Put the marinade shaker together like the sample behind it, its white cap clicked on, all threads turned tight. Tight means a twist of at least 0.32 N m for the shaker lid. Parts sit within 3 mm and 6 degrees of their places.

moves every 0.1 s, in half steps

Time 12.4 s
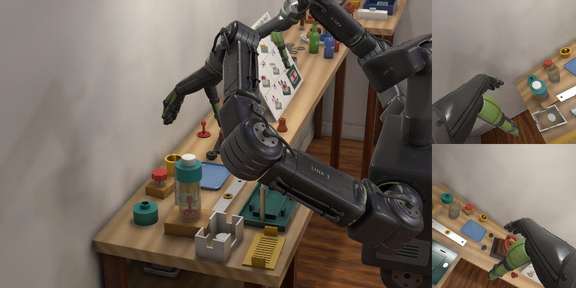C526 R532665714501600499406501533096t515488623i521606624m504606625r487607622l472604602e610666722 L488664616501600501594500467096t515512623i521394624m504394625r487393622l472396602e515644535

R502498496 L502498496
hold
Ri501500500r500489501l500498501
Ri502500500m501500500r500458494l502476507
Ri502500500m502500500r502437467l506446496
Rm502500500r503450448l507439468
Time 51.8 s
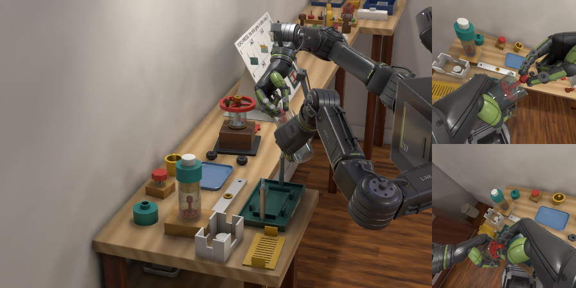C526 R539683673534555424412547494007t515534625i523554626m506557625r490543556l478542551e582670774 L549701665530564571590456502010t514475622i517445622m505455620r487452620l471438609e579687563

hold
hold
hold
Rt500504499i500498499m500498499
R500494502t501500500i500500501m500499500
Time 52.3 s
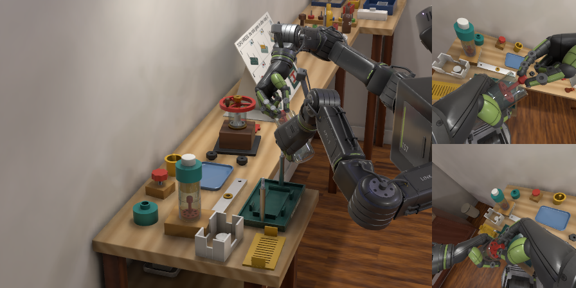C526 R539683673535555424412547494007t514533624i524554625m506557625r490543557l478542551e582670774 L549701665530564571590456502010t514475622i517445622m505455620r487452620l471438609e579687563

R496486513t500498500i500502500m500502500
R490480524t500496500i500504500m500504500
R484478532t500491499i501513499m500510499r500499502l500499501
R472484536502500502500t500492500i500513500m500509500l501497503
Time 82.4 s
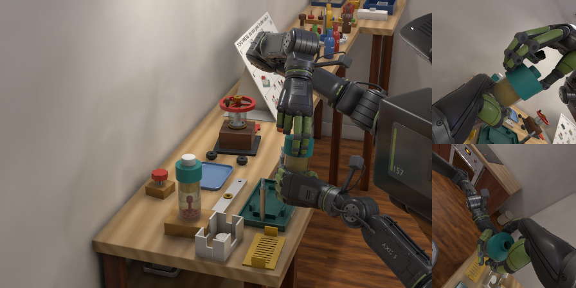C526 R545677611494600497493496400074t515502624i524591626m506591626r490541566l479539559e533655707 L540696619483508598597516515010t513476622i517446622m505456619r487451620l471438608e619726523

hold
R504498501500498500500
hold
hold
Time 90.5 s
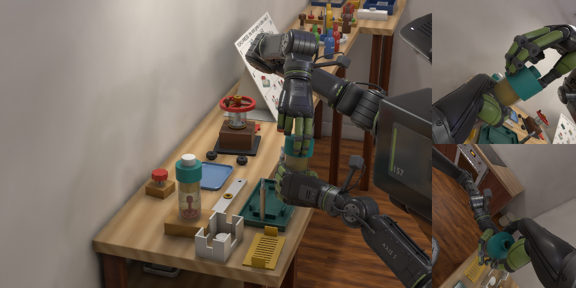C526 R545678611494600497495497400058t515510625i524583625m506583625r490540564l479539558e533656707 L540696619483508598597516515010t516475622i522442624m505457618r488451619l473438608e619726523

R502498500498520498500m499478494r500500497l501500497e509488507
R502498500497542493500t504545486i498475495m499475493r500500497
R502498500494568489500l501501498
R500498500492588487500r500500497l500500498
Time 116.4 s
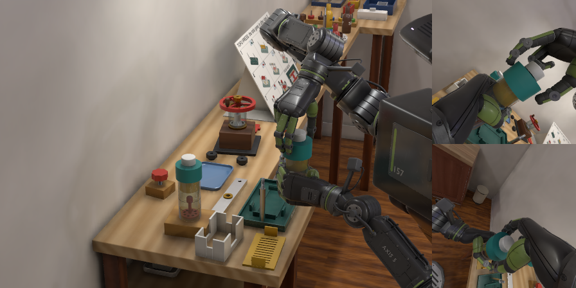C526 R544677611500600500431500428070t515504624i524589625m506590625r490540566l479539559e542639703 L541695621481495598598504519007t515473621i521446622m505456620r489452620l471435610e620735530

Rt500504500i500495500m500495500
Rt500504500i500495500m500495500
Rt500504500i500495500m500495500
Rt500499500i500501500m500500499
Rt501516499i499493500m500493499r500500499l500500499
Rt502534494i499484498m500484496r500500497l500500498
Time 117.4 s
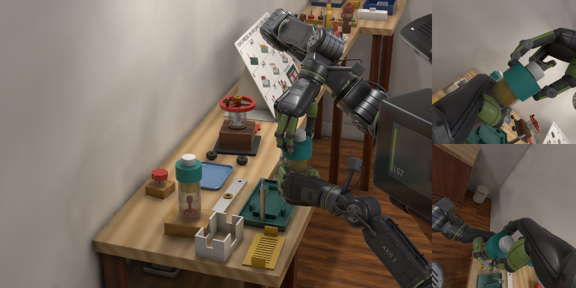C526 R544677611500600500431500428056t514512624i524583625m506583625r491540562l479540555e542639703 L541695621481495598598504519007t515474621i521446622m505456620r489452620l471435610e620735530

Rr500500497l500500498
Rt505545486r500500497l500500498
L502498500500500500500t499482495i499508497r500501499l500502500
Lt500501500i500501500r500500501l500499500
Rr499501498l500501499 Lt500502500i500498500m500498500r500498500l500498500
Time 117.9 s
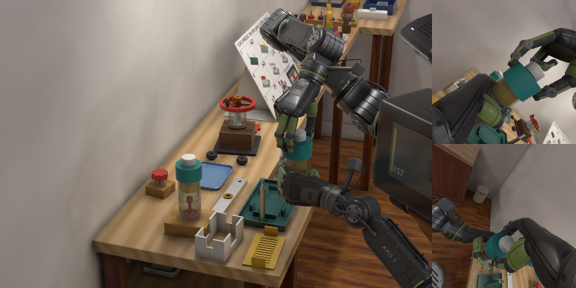C526 R544677611500600500431500428056t515511624i524582625m506582625r491540559l479540553e542639703 L541695621481495598598504519010t515476621i521446622m505456620r489452620l471435610e620735530

Lt500502500i501496501m500495501r500496500l500496500
L504498501t500507501i501487502m501481503r500482501l500490500
Rr500501499l500501499 Lt500521502i500470502m500464505r500466502l502478499
Lt500524502i499468501r500472502l500475498
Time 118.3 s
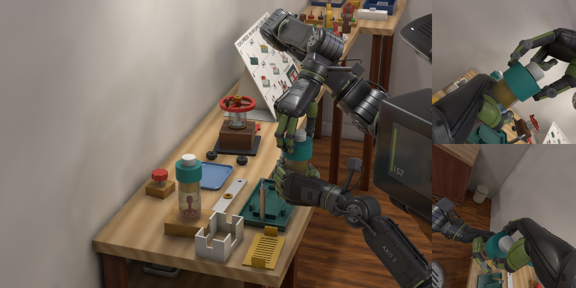C526 R544677611500600500431500428056t515511625i524582625m506582625r490541557l479541552e542639703 L541695621481495598598504519038t515486623i522430625m506436624r489433622l471422610e620735530

Lt500511502i499482501m499481502l502489499
Rr500502499 Lt500498500m499490500r499491499
Lt500493500i500502500m499494500l501502501
R501498508 L504498488
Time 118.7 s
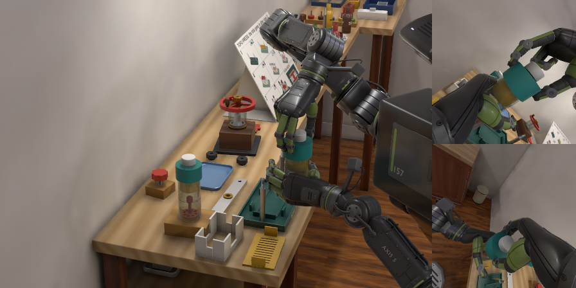C526 R544677611500600500431500428056t515511625i524582625m506582625r490543556l478542551e542639703 L541695621481496598598504519067t515495624i521412625m505415625r488414622l473410609e620735530

R498498524 L508498471
R494496544 L511498451m500499500
R489492563502502500500e511526560 L516498434
R480486578502508500500 L517498426
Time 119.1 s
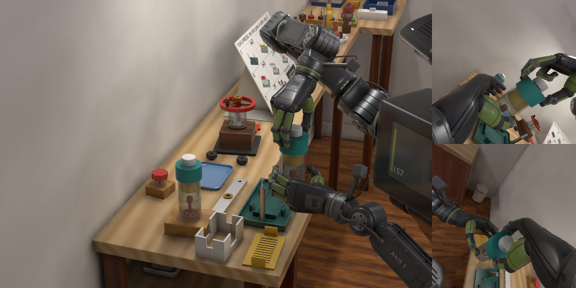C526 R542677619500600500430501428056t515511625i524582625m506582625r490543556l478542551e543643711 L543696611481496598598504519066t515494624i521413625m504413625r488412621l473410609e626729521

R467474588500518500500 L519500424498502498500
R451468588500524500500 L515500442497502495500e541396439
R439472584500528500500 L506500473495502493500e517422464
R428482578500528500500t503546486i497474495m500477494 L503502496495502493500e500460486
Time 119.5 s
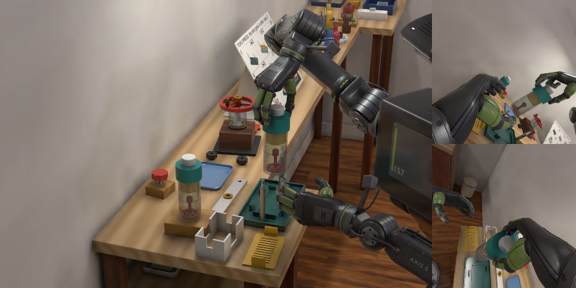C526 R532671638500600500420500441056t515511625i524582625m506582625r490543556l478542551e546651725 L545696600482498598598501518066t515494624i521413625m504413625r488412621l473410609e635711509

R420494573500528500500 L502502502
R415504566500528500500
R415514558502528502500
R414524548502526502500e502524514
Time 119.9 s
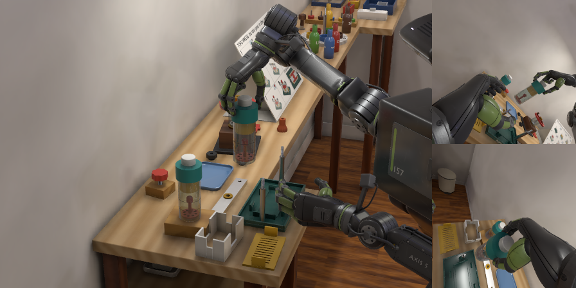C526 R513673653501600500409500458056t515511625i523582625m506582625r490543556l478542551e547660731 L545697600483500599599500517066t515494624i521413625m504413625r488412621l473410609e635709509

R413534542500526502500
R414540538500528502500
R414548534500528500500
R415554528500528502500
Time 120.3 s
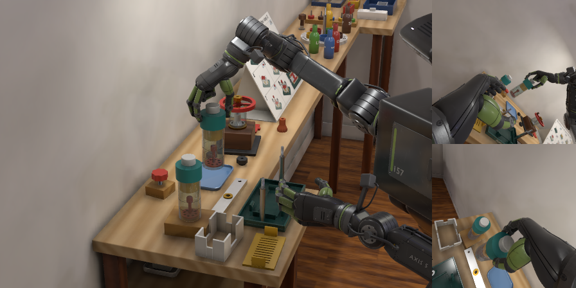C526 R494682662501600500403501478056t515511625i523582625m506582625r490543556l478542551e546665732 L545696600483500599599500517066t515494624i521413625m504413625r488412621l473410609e635709509

R418560522500528502500
R423560517500526502500
R430560512500524502500
R446552508500518502500e486498484
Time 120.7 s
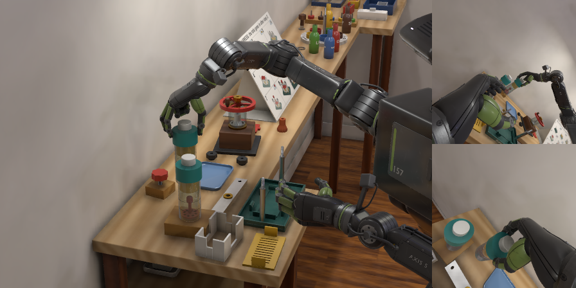C526 R476696667501600500400501497056t515511625i523582625m506582625r490543556l478542551e543668730 L545696600483500599599500517066t515494624i521413625m504413625r488412621l473410609e635709509

R467536503e493502493
R484516500e495502495
R494506499
R498500498
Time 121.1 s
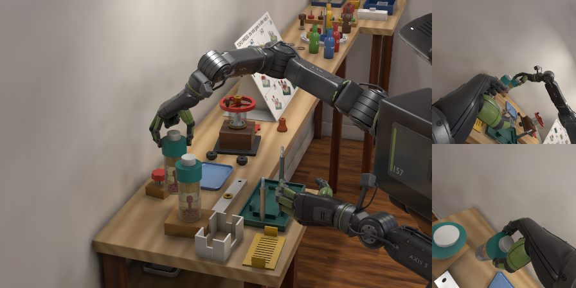C526 R471702668500600499400500501056t515511625i523582625m506582625r490543556l478542551e542668729 L545696600483500599599500517066t515494624i521413625m504413625r488412621l473410609e635709509

R500500498t502546486m501476494
hold
hold
hold
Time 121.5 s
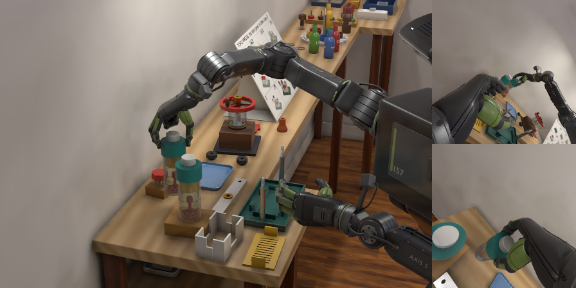C526 R471703667500600499400500500056t513512624i524582625m507583626r490543556l478542551e542668729 L545697600483500599599500517066t515494624i521413625m504413625r488412621l473410609e635709509

hold
hold
Rt506545486
hold
hold
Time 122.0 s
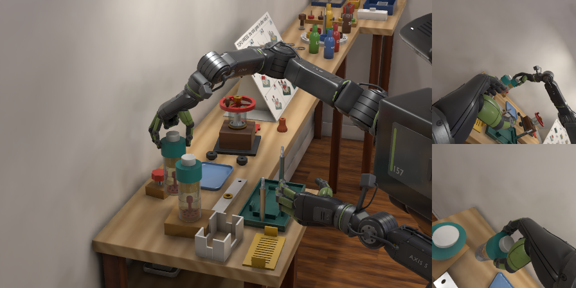C526 R471703667500600499400500500056t513512624i524582625m507583626r490543556l478542551e542668729 L545696600483500599599500517066t515494624i521413625m504413625r488412621l473410609e635709509

R504510499
R506526501
R506538501 L504498499
R504540501
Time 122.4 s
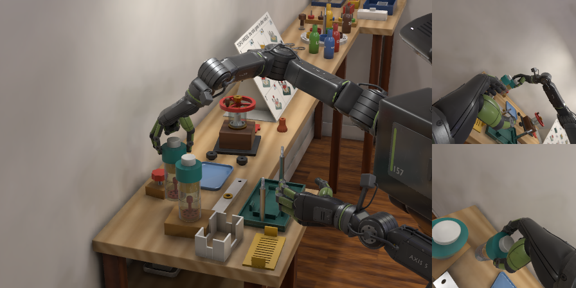C526 R471708668500600499400500500056t514511624i524582625m507583626r490543556l478542551e542670730 L545696600483500599599500517066t515494624i521413625m504413625r488412621l473410609e635709509

R502534498
R502522498t506546486m499476493
R504514499
R504510499
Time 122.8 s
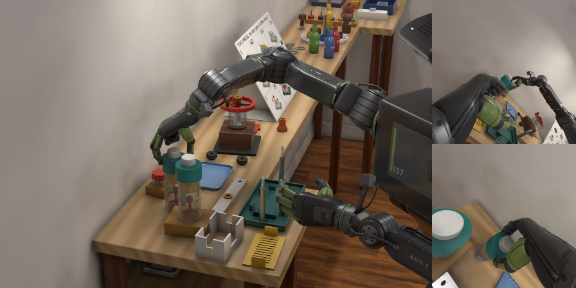C526 R471715668500600500400500500056t515511625i524582625m507582625r490543556l478542551e542672730 L545696600483500599599500517066t515494624i521413625m504413625r488412621l473410609e635709509

hold
hold
L502498500
hold
R502502500t503536492i498480497m499482496
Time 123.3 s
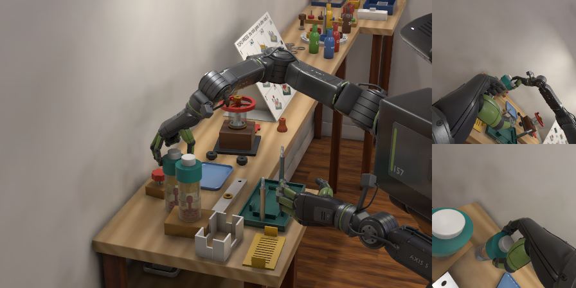C526 R471715667500600499400500500056t515511625i524582625m507582625r490543556l478542551e542672730 L545696600483500599599500517066t515494624i521413625m504413625r488412621l473410609e635709509

R502500500t501513499i499493500m500494499
Rt500499500i500501500m500501500
Rt500497500i500503500m500503500
Rt500496500i500505500m500505500
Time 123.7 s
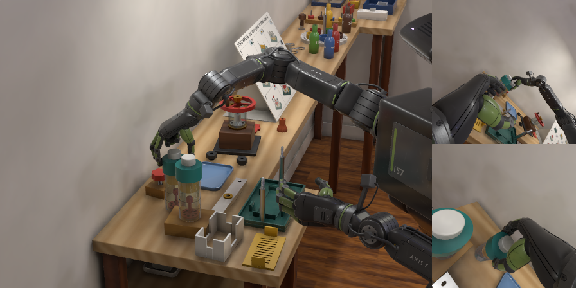C526 R471715667500600499400500500061t516508625i524584626m507584625r490543556l478542551e542672730 L545696600483500599599500517066t515494624i521413625m504413625r488412621l473410609e635709509

R504498501t499486499i500515500m500515500r500500503l500499501
R504492501t499489499i499513500m500511500r500499504l500498505
R502482498t499495500i499504500m500504500r500498507l500499504
R502470498t500501500i500497499l500499503
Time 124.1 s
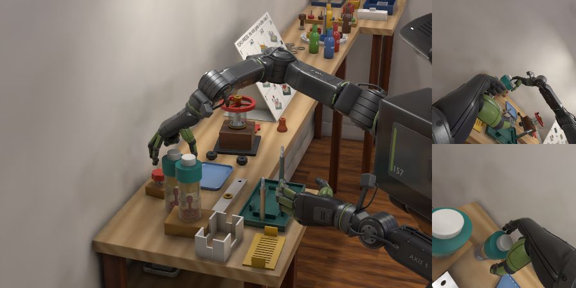C526 R471714668500600499400500500084t515497624i524597626m507596625r490542560l478540555e542672730 L545696600483500599599500517066t515494624i521413625m504413625r488412621l473410609e635709509

R504458499i500496500r500500503l500500502
R504448499t500502500m500499500r500500502
R506444499r500500502l501500502
R512440498e503476494
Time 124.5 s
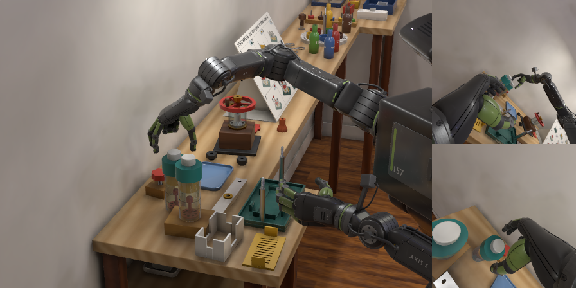C526 R471705668500600499400500500079t515500624i524593626m507594626r490541564l478540557e542670729 L545696600483500599599500517066t515494624i521413625m504413625r488412621l473410609e635709509

R531436493l500500502
R552434488r500499501l500500502
R569434484
R573436483
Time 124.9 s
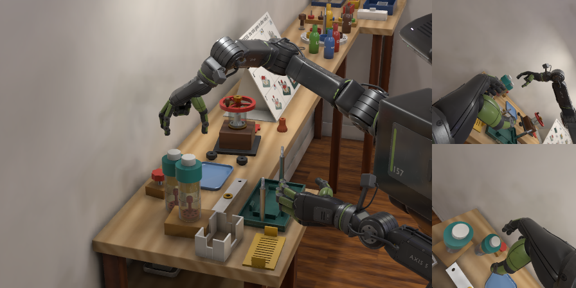C526 R481691665500600499400500501079t515500624i524593626m507594626r490540566l478540559e544665730 L545696600483500599599500517066t515494624i521413625m504413625r488412621l473410609e635709509

R571438484
R565444487
R550458491
R533472493
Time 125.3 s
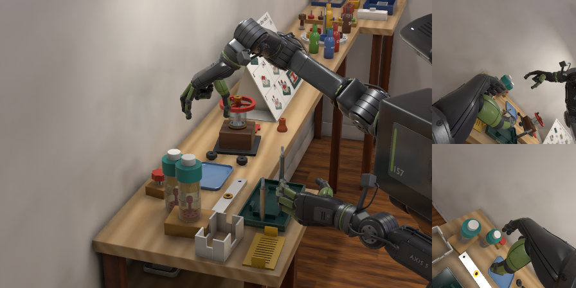C526 R493681663499600499400499501079t515500624i524593626m507594626r490540566l478540560e545661729 L545696600483500599599500517066t515494624i521413625m504413625r488412621l473410609e635709509

R517486496
R506494499
hold
hold
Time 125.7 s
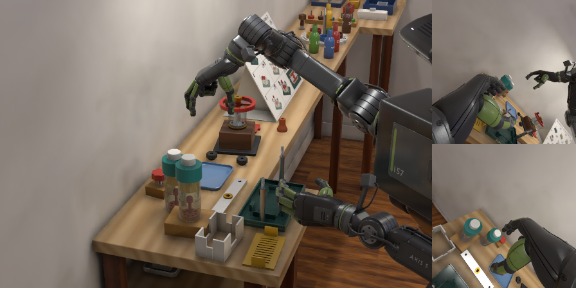C526 R495678662500600499400500500079t515500624i524593626m507594626r490540566l478540560e545660729 L545696600483500599599500517066t515494624i521413625m504413625r488412621l473410609e635709509

hold
hold
hold
hold
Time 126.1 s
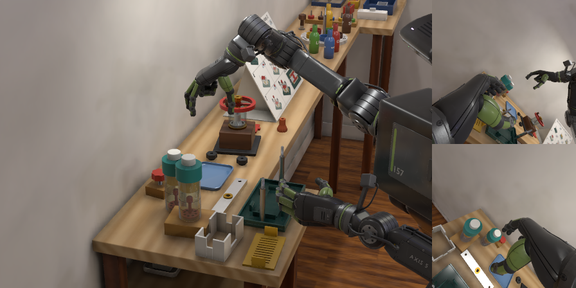C526 R495678662500600499400500500079t515500624i524593626m507594626r490540566l478540560e545660729 L545696600483500599599500517066t515494624i521413625m504413625r488412621l473410609e635709509

hold
hold
hold
hold
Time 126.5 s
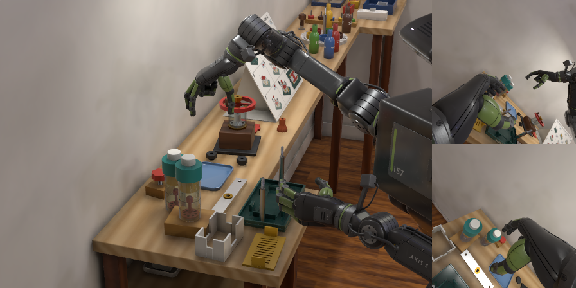C526 R495678662500600499400500500079t515500624i524593626m507594626r490540566l478540560e545660729 L545696600483500599599500517066t515494624i521413625m504413625r488412621l473410609e635709509

done
